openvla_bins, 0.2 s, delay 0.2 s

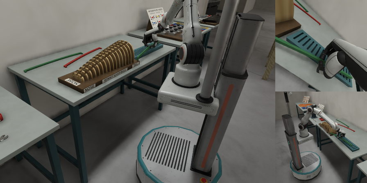R 103 -385 1655, -5 85 52, -87 -29 40, 0, tips 24 52 154, 26 78 156, 9 64 90, -14 60 80, -31 60 72. Base. Camera 1381, 6 -86 -51

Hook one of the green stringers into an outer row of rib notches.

129 111 118 126 126 127 0 128 128 128 128 128 128 128 128 128 128 128 128 128 128 128 128 128 128
